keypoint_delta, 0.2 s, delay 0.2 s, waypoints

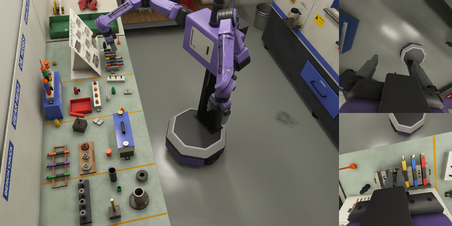R -299 1250 1597, 25 97 6, 24 0 -97, 11. L 299 1105 926, 0 100 0, -59 0 81, 94. Base. Camera 1351, 4 76 64, 100 -6 0

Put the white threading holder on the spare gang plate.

R529535507503501490498501511 L499500500
